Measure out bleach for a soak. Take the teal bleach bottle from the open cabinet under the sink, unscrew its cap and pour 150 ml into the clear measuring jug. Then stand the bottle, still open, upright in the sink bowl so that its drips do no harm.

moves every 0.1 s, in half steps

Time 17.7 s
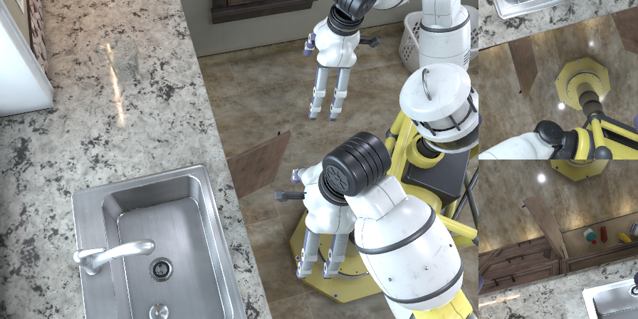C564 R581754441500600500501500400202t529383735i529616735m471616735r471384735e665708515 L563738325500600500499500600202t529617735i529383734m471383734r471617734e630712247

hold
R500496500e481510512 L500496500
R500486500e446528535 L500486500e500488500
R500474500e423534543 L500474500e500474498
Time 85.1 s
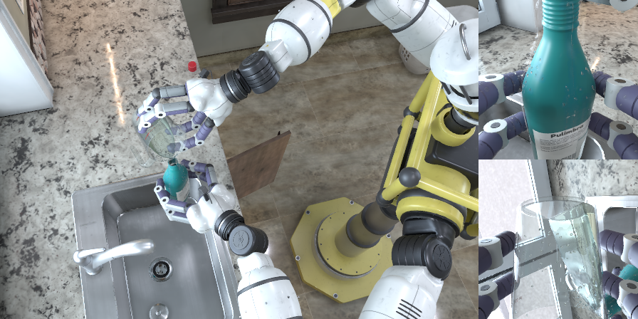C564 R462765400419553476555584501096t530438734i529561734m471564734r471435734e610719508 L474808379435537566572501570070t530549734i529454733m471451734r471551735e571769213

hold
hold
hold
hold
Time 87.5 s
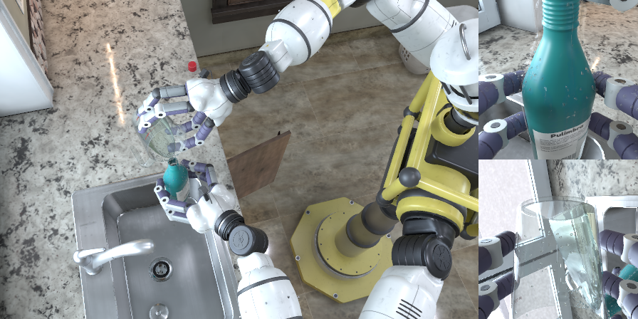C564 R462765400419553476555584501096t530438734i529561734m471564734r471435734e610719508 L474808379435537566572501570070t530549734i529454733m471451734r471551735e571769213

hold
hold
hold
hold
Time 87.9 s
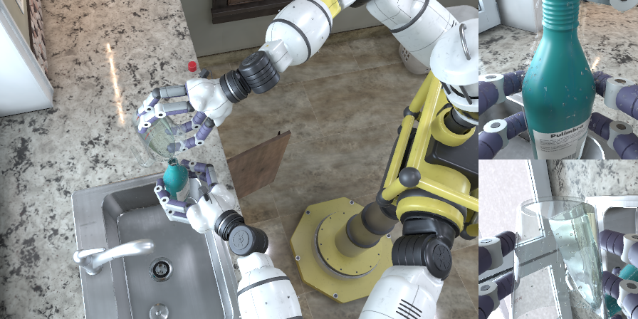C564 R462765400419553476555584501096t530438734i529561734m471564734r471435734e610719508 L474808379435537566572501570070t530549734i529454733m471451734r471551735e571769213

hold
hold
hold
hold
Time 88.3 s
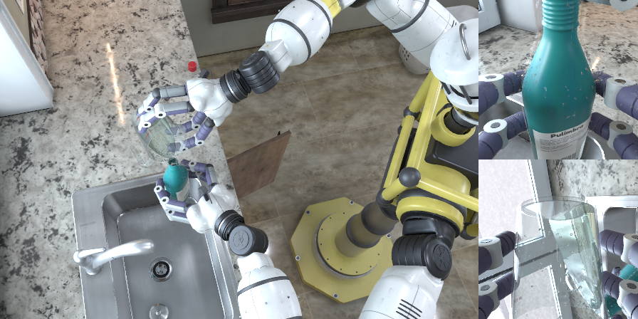C564 R462765400419553476555584501096t530438734i529561734m471564734r471435734e610719508 L474808379435537566572501570070t530549734i529454733m471451734r471551735e571769213

hold
hold
hold
hold
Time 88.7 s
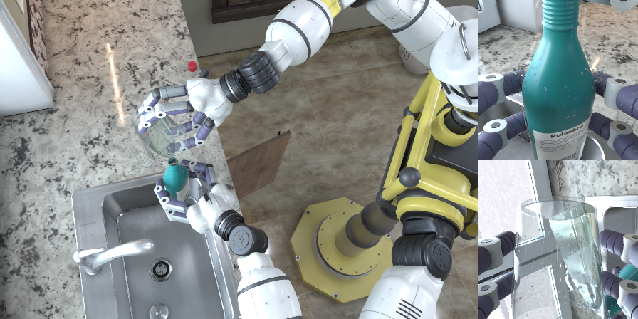C564 R462765400419553476555584501096t530438734i529561734m471564734r471435734e610719508 L474808379435537566572501570070t530549734i529454733m471451734r471551735e571769213

hold
hold
hold
hold
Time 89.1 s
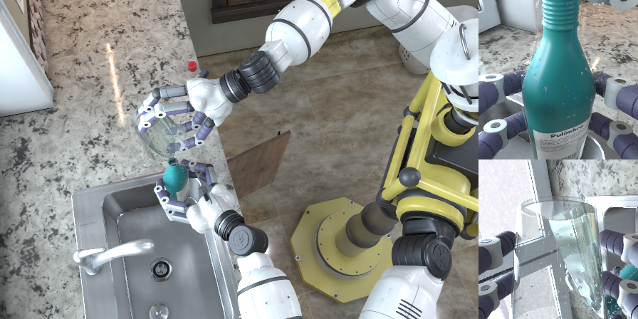C564 R462765400419553476555584501096t530438734i529561734m471564734r471435734e610719508 L474808379435537566572501570070t530549734i529454733m471451734r471551735e571769213

hold
hold
hold
hold
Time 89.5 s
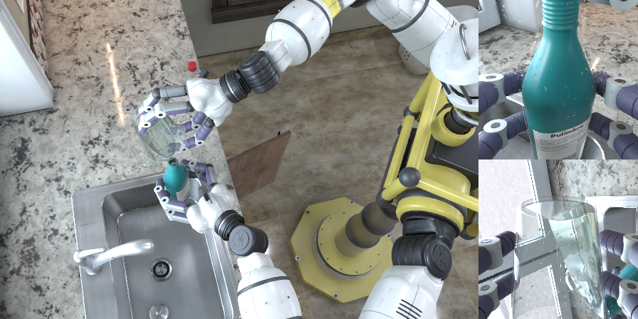C564 R462765400419553476555584501096t530438734i529561734m471564734r471435734e610719508 L474808379435537566572501570070t530549734i529454733m471451734r471551735e571769213

hold
hold
hold
hold
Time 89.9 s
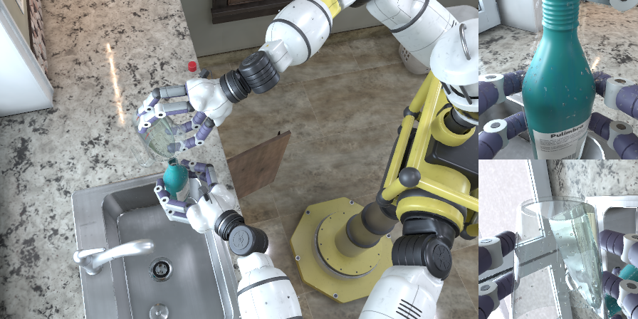C564 R462765400419553476555584501096t530438734i529561734m471564734r471435734e610719508 L474808379435537566572501570070t530549734i529454733m471451734r471551735e571769213

hold
hold
hold
hold
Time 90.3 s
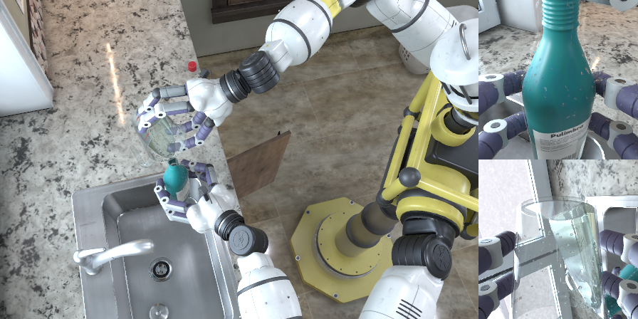C564 R462765400419553476555584501096t530438734i529561734m471564734r471435734e610719508 L474808379435537566572501570070t530549734i529454733m471451734r471551735e571769213

hold
R502496500502500502500
R502496502
R500494502502500502500
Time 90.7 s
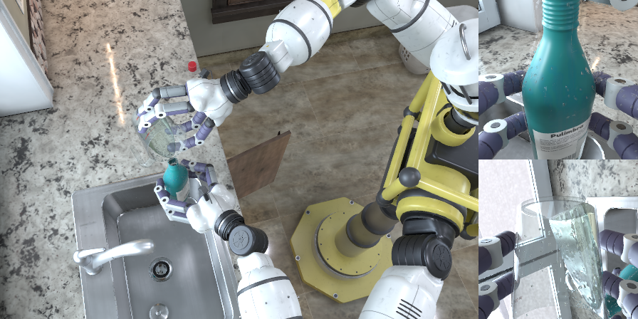C564 R462764400419553476554584502096t530438734i529561734m471564734r471435734e610718508 L474808379435537566572501570070t530549734i529454733m471451734r471551735e571769213

R500496502502500502500
R500496502504500502500
hold
R500496500502500502500
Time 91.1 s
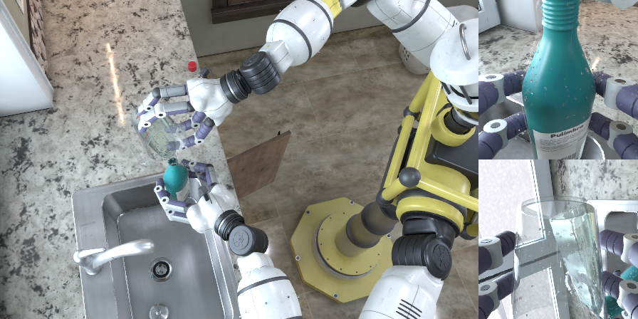C564 R462764400418553477554584503096t530438734i529561734m471564734r471435734e610718507 L474808379435537566572501570070t530549734i529454733m471451734r471551735e571769213

hold
hold
hold
R502496502
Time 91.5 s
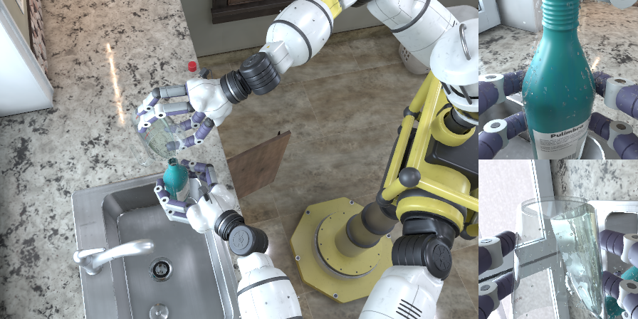C564 R462764400418553478553585504096t530438734i529561734m471564734r471435734e610718507 L474808379435537566572501570070t530549734i529454733m471451734r471551735e571769213

hold
hold
hold
hold
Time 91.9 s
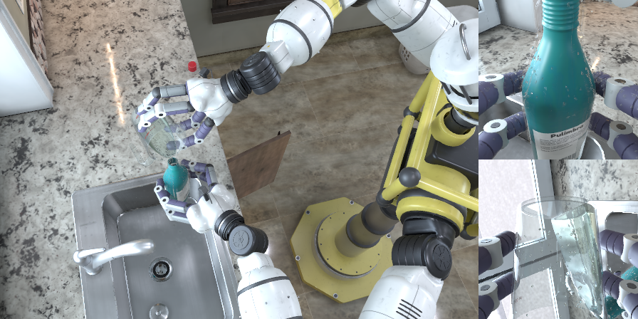C564 R462764400418552478553585504096t530438734i529561734m471564734r471435734e610718507 L474808379435537566572501570070t530549734i529454733m471451734r471551735e571769213

hold
R502498500
R502498500498500500500
R502500500496500498500
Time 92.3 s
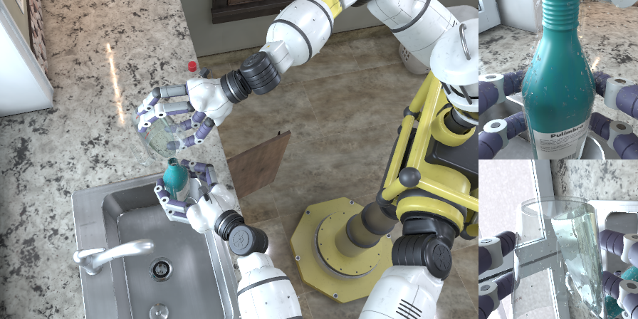C564 R462764400418552477553585503096t530438734i529561734m471564734r471435734e610718507 L474808379435537566572501570070t530549734i529454733m471451734r471551735e571769213

R502502500494500497500
R500504500493500495500
R500504500491500495500
R500502502491500495500
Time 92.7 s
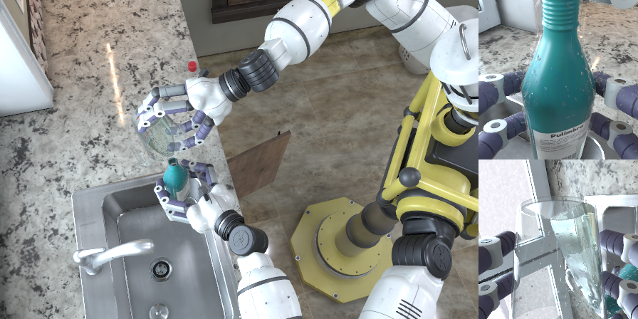C564 R462765400420554475556583499096t530438734i529561734m471564734r471435734e609720508 L474808379435537566572501570070t530549734i529454733m471451734r471551735e571769213

R500502504491500495500
R500500504491500495500e499506508
R500502502491498495500
R498502502491500495500
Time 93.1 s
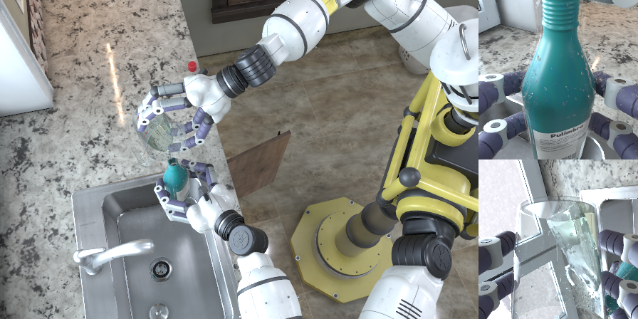C564 R462766401422556472559580494096t530438734i529561734m471564734r471435734e609722511 L474808379435537566572501570070t530549734i529454733m471451734r471551735e571769213

R498504502489500495500
R500502502489500495500
R500502504491500495500
R500502502491500495500
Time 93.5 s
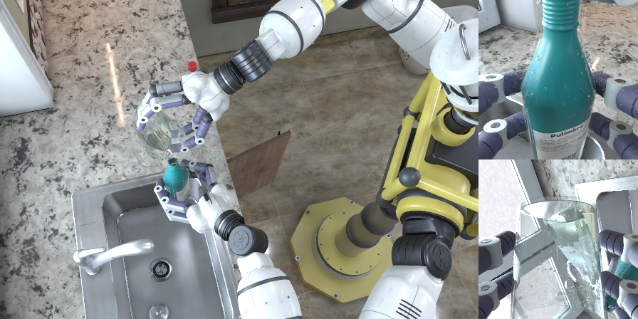C564 R462767401425557467563577488096t530438734i529561734m471564734r471435734e608725513 L474808379435537566572501570070t530549734i529454733m471451734r471551735e571769213

R500502500494500497500
R500500502496500498500
hold
hold
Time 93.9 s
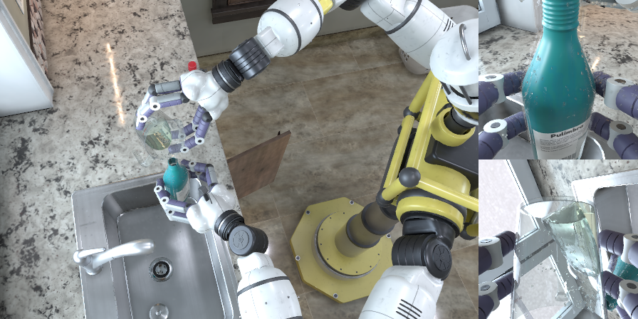C564 R462767401426557465565575485096t530438734i529561734m471564734r471435734e607727514 L474808379435537566572501570070t530549734i529454733m471451734r471551735e571769213

hold
hold
hold
hold
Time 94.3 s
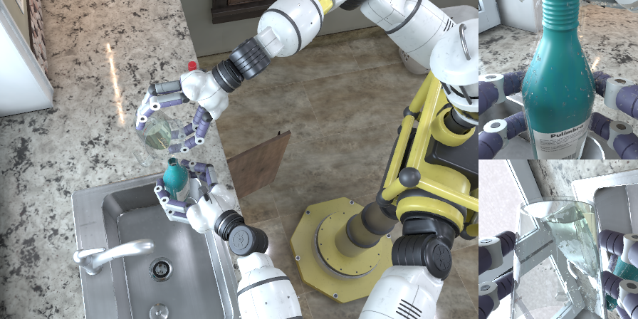C564 R462767401426557465565575485096t530438734i529561734m471564734r471435734e607727514 L474808379435537566572501570070t530549734i529454733m471451734r471551735e571769213

R500498500
hold
hold
hold
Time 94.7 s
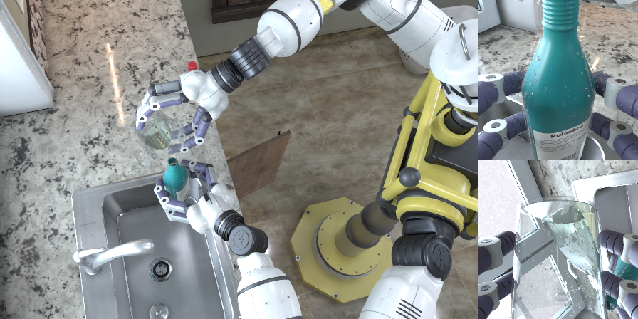C564 R461767401426557465565575485096t530438734i529561734m471564734r471435734e607727514 L474808379435537566572501570070t530549734i529454733m471451734r471551735e571769213

hold
hold
hold
hold
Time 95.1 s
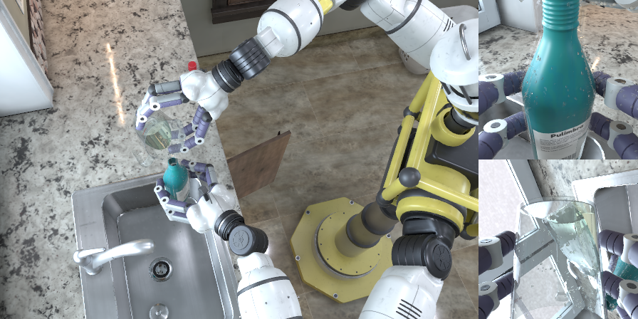C564 R462767401426557465565575485096t530438734i529561734m471564734r471435734e607727514 L474808379435537566572501570070t530549734i529454733m471451734r471551735e571769213

hold
hold
hold
hold
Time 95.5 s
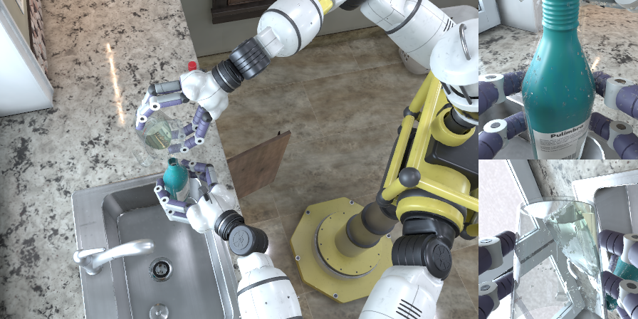C564 R462767401426557465565575485096t530438734i529561734m471564734r471435734e607727514 L474808379435537566572501570070t530549734i529454733m471451734r471551735e571769213

hold
hold
hold
hold
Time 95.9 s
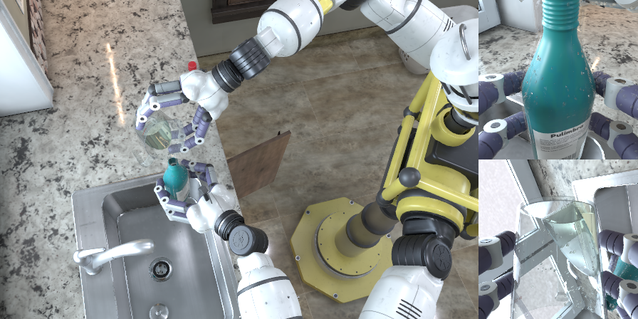C564 R462767401426557465565575485096t530438734i529561734m471564734r471435734e607727514 L474808379435537566572501570070t530549734i529454733m471451734r471551735e571769213

hold
hold
R497502508498500498500
R490508519493500495500
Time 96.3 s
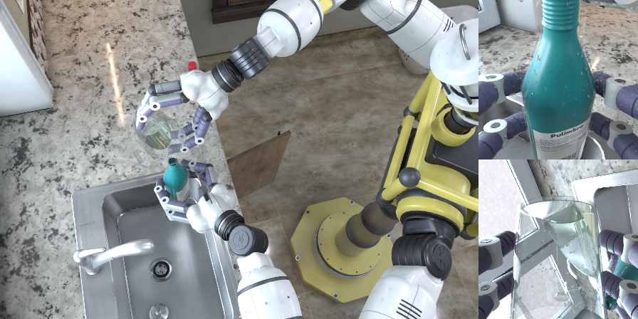C564 R461768401426557465565574485096t530438734i529561734m471564734r471435734e607728514 L474808379435537566572501570070t530549734i529454733m471451734r471551735e571769213

R480514533487500491500
R473518543483500490500e491544529
R468524554478500488500e490556535
R461528565474502487500e488568536
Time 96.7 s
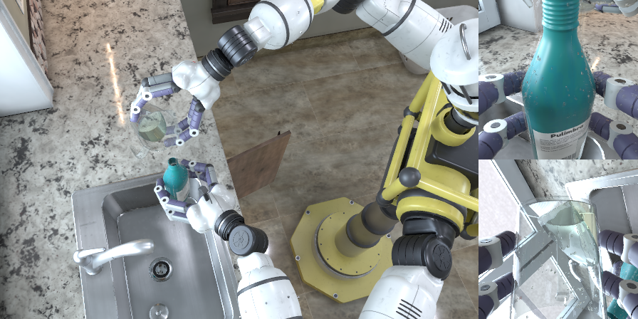C564 R456772410431559458571566476096t530438734i529561734m471564734r471435734e605737519 L474808379435537566572501570070t530549734i529454733m471451734r471551735e571769213

R456534574470504487500e490574537
R455538578471508489500e494570537
R458540584471512491500e497568539 L496500497500496500500
R460540585473516493500e501560538 L487506493500490498500
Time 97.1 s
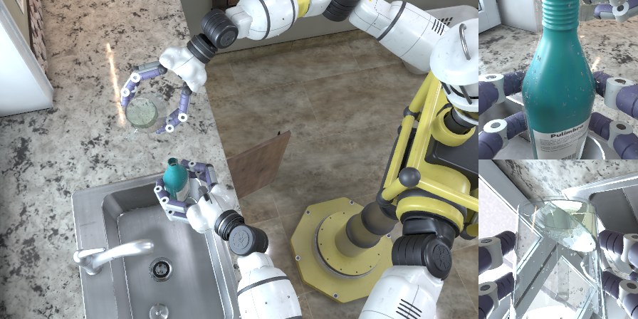C564 R448779423435556450575554462096t530438734i529561734m471564734r471435734e603753526 L473808379435537566571501570070t530549734i529454733m471451734r471551735e571769213

R460542587475520495500e507550539 L477512491500482498500
R462544585477524497500e511536539 L469514490500476500500
R464542587480528498500e515526541 L462520484500470500500
R468540586482532500500e515514539 L455522481500464500500
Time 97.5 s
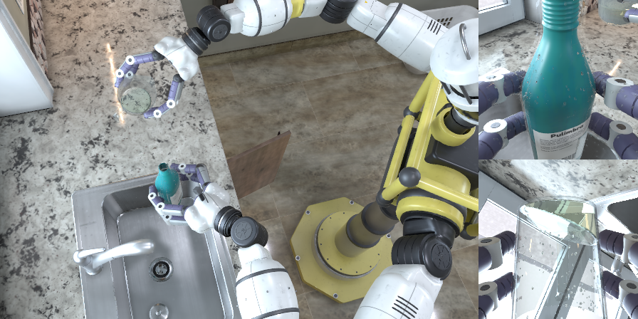C564 R438789445428549451569540439096t530438734i529560734m471564734r471435734e605762534 L466812375425537554558499581070t530549734i529454733m471451734r471551735e565767218

R470542584484534500500e520502536 L451524480498462500500
R471540582484534502500e515488528 L449524482498462500500
R473538582484536502500e515474520 L451524482498460500500
R475536579486536502500e509474511 L451524482498460500500
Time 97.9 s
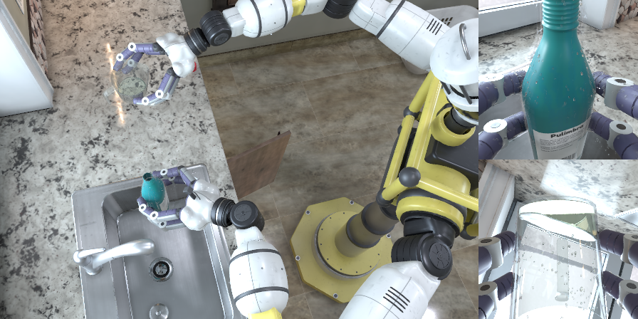C564 R431798463417543464551530419096t530438734i529560734m471564734r471435734e608762540 L455818370413538532534499594070t530549734i529454733m471451734r471551735e553765230

R473538580486536502500 L449524482498460500500
R471536578486536502500 L448528482498462500500
R471540580486536500500 L445536480498460500500
R469536578486536502500 L445546478498462498500
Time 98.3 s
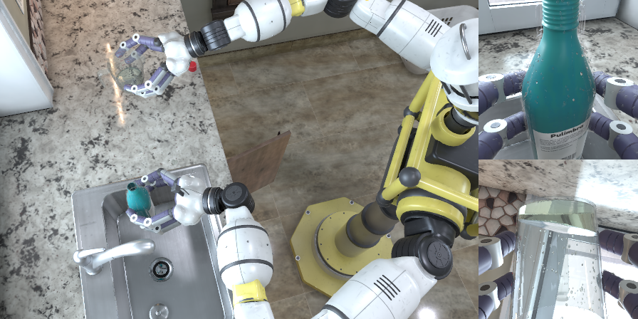C564 R424807482410540482528519406096t530438734i529560734m471564734r471435734e609764541 L443825364408538506506499600070t530549734i529454733m471451734r471551735e541764247

R469536580486536502500 L449566480498466498500e451516580
R469538580486536504500 L455582479498472500500e458526573
R468538582486538504500 L468594482498482502500e470538554
R467538580486536504500 L478596484e483542530
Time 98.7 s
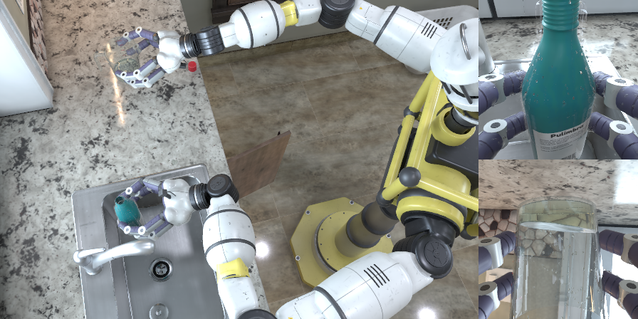C564 R417816501408539501502508400096t530438734i529560734m471564734r471435734e606775538 L433842360409538487486500599070t530549734i529454733m471451734r471551735e532770261

R472538570488532503500 L488586487500498500500e491534513
R477538559492528503500 L495568491e492512517
R484540538496520502500 L498546496e492490519
R492550521498512500500 L500538496e494488517
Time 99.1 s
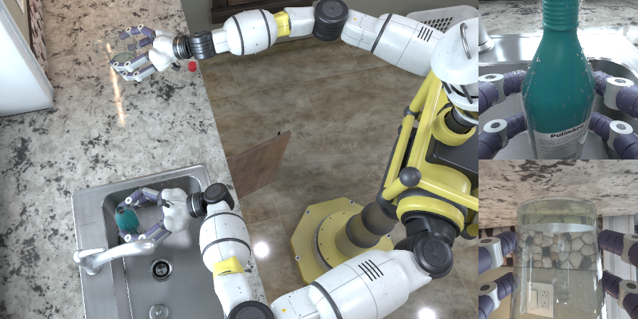C564 R412826514409540515484500401096t530438734i529560734m471564734r471435734e602783530 L431858358408537486485500599070t530549734i529454733m471451734r471551735e530774266

R497542504 L498526498e494484517
R500528500 L502522498e494484517
R502518498 L502518500e494484517
R504520498 L504522500e494488517
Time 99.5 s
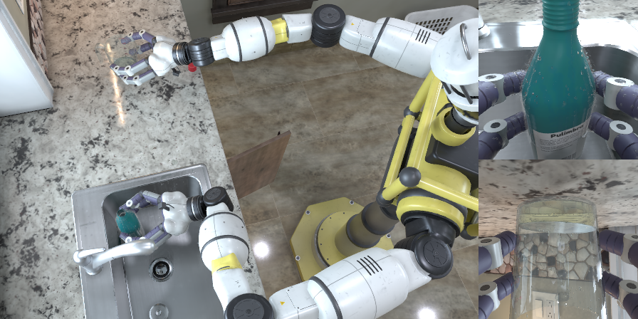C564 R411834515409539517482500402096t530438734i529560734m471564734r471435734e602788528 L430863357408538487485500599070t530549734i529454733m471451734r471551735e529771269

R500512498 L500514500
hold
hold
R500502500
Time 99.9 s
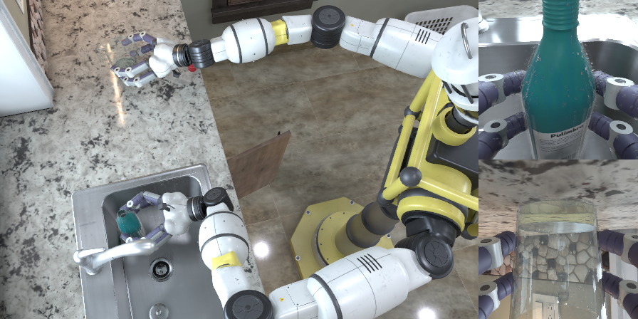C564 R411835515410539517482500402096t530438734i529560734m471564734r471435734e601789528 L431865357408538487485500599070t530549734i529454733m471451734r471551735e528771271

hold
hold
hold
hold
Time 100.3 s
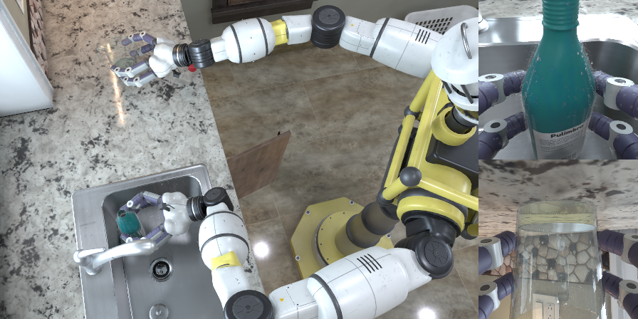C564 R411835515410539517482500402096t530438734i529560734m471564734r471435734e601789528 L431865357408538487485500599070t530549734i529454733m471451734r471551735e528770271

hold
hold
hold
hold
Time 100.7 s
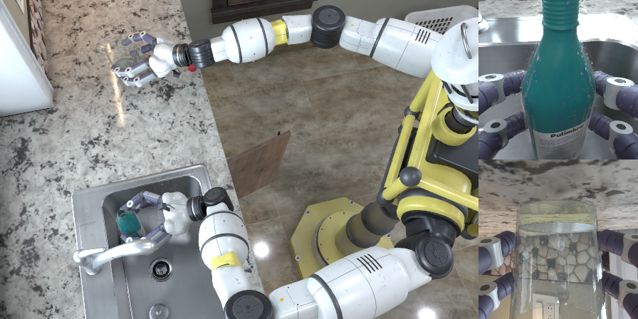C564 R411835515410539517482500402096t530438734i529560734m471564734r471435734e601789528 L431865357408538487485500599070t530549734i529454733m471451734r471551735e528770271

Rt500521497i500468494m500467495r500534495 Lt500472492i500536489m500538489r500460488
R500504498t500510499i500484498m500484499r500517499 L500506498t500486497i500518496m500519496r500480496
Rt500499500i500500501m500500501r500500501 Lt500501500i500500501m500500501r500500501
Rt500498500i500502500m500502500r500498500 Lt500502500i500498500m500498500r500502500
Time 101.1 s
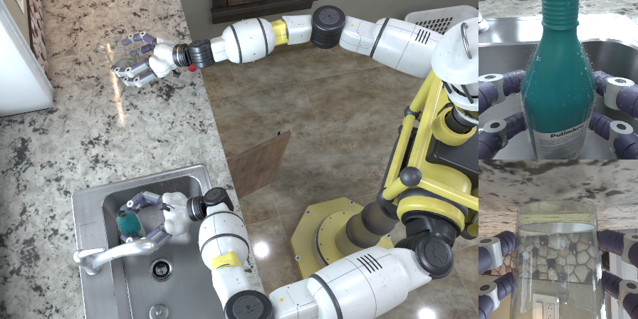C564 R411835515410539517482500402098t530437734i529561735m471564735r471434735e601789528 L431865357408538487485500599072t530550734i529452734m471450734r471552735e528770271

Rt500496500i500504500m500504500r500496500 L498506500t500504500i500497500m500497500r500504500
Rt500489500i500513499m500511499r500490499 Lt500510500i500487500m500489500r500510499
Rt500480500i500522499m500519499r500480499 Lt500520500i500477500m500480500r500519499
Rt500485500i500517500m500514500r500486500 Lt500517500i500481500r500516499
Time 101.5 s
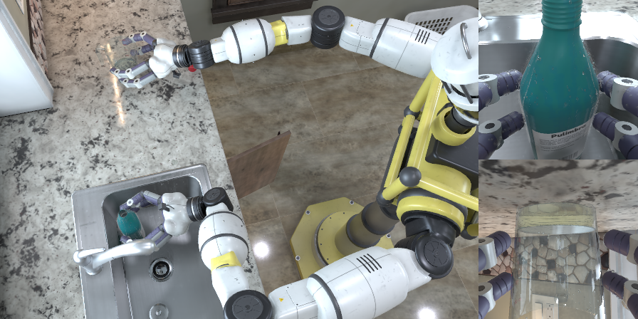C564 R411836515410539517482500402122t530425735i529573734m471575734r471424734e601789528 L430865357409538486485500599096t530562734i529440734m471439734r471563735e528771271

Ri500509500m500507500r500494500 Lt500508500i500490500m500491500r500507500
L500500500i500499500m500499500
Rt500501500i500499500m500499500r500503500 Lt500501500i500498500m500499500r500501500
R510494499t500494500i500506500m500506500r500495500 L510494501t500504500i500495500m500496500r500504500
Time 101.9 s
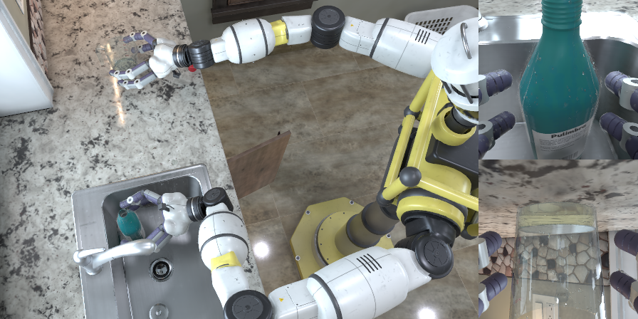C564 R411836515410539517482500402138t530418734i529582734m471582734r471417734e602789528 L430865357409538487485500599114t530570734i529430734m471430734r471570735e528771271

R524488497t500494500 L525484503
R540480495m500505500r500495500 L539472505t500503500
R551478492 L549466506
R559474489500500500500 L553462508e504478498
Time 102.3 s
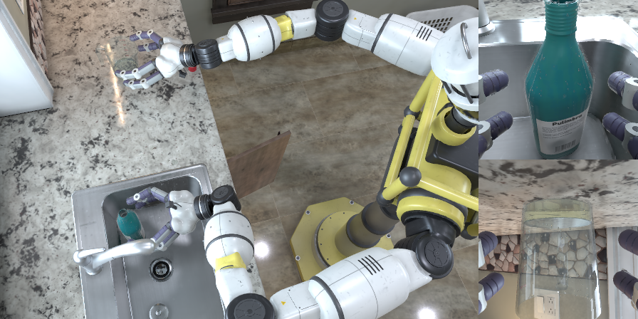C564 R419832514409539517481500402149t530412734i529587734m471587735r471413735e606788538 L438860359409538487486500599123t530574734i529426734m471426734r471574735e529769268

R559472489e531480559 L553460508
R565468490e535474560 L556452510
R575462487e544472565 L561442509
R583454484e542470562 L570426512
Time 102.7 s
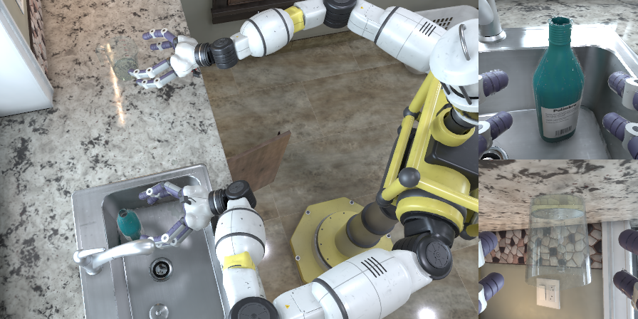C564 R434825511409538518481500402150t530412734i529588734m471587735r471413735e614784551 L451850360408538488487499599123t530574734i529426734m471426734r471574735e531763266

R581456486e541472554 L574420511
R565468488e531476541 L570424510
R545470493 L564422513
R528492497 L555446506
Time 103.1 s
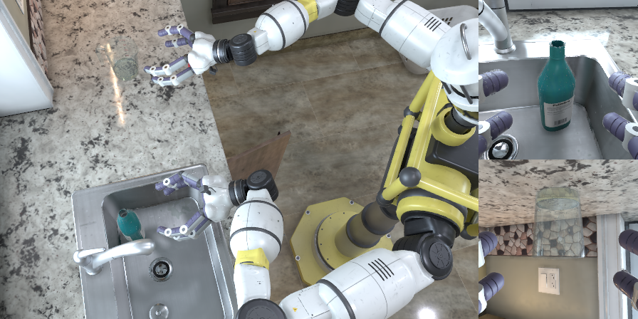C564 R449817508409538518481500402150t530412734i529588734m471587735r471413735e622779561 L467833363409539488487499599123t530574734i529426734m471426734r471574735e533756264

R506494499 L535456506
R500502498 L519476504
L508490501
hold
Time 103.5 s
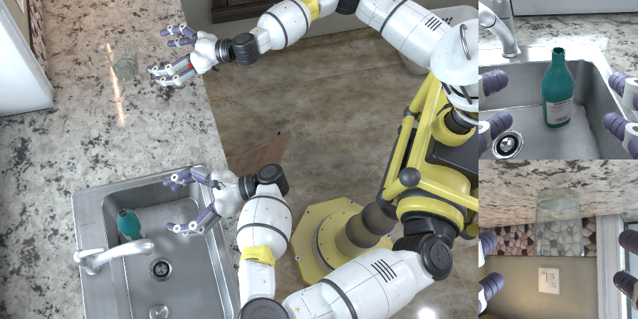C564 R450816508409539517481500402150t530412734i529588734m471587735r471413735e622778562 L472827363409539487486500599123t530574734i529426734m471426734r471574735e533753265

hold
hold
hold
hold
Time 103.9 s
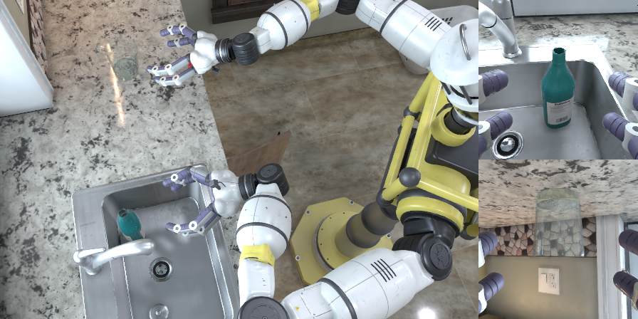C564 R450816508409539517481500402150t530412734i529588734m471587735r471413735e622778562 L472827363409538487485500599123t530574734i529426734m471426734r471574735e533753265

hold
hold
hold
hold
